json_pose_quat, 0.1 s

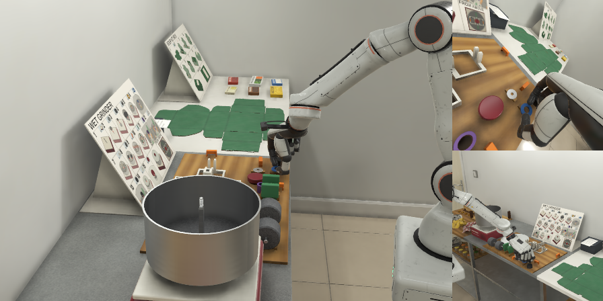R 551 -274 801, 0 0 -100, 51 -86 0, 14, tips 25 41 154, 25 89 156, 9 63 92, -14 59 82, -31 59 74. Base. Camera 266 1207 1541, 27 -87 -41, -95 -30 1
{"arm": {"position": [0.551, -0.274, 0.801], "rotation": [0.000, 0.965, 0.263, 0.000], "gripper": 0.014, "thumb": [0.025, 0.041, 0.154], "index": [0.025, 0.089, 0.156], "middle": [0.009, 0.063, 0.092], "ring": [-0.014, 0.059, 0.082], "little": [-0.031, 0.059, 0.074]}, "base": [0.000, 0.000, 0.000]}

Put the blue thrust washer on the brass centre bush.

{"arm": {"position": [0.551, -0.270, 0.822], "rotation": [0.000, 0.964, 0.266, -0.001], "gripper": 0.000, "thumb": [0.024, 0.044, 0.153], "index": [0.025, 0.085, 0.155], "little": [-0.030, 0.058, 0.074]}}
